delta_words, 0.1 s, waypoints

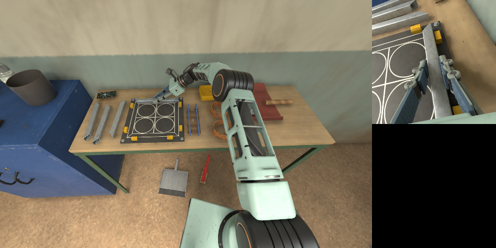R -168 598 649, -79 61 -3, -3 0 100, 25. Base. Camera 1453, 0 79 61, 100 0 0

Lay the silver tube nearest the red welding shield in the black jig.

R right 1 down 1 away 1 cw 1 open 14 B500501500
